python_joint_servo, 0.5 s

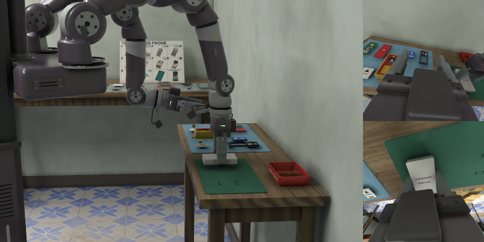R joints 9 56 28 80 -1 16 20, 461 -255 30, 0 -1 -100, -47 -88 0, 57. L joints -27 52 52 77 1 -80 0, 526 -49 145, 88 -44 -18, -45 -89 0, 76. Torso joints 791. Base. Camera -394 -1396 467, 52 83 -22, 85 -53 0
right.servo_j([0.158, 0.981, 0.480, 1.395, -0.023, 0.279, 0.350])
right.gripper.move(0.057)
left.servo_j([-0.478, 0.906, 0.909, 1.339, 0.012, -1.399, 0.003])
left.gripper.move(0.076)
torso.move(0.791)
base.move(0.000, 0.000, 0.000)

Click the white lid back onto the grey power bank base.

right.servo_j([0.157, 0.998, 0.478, 1.380, -0.023, 0.280, 0.352])
right.gripper.move(0.047)
left.servo_j([-0.477, 0.908, 0.908, 1.337, 0.012, -1.398, 0.003])
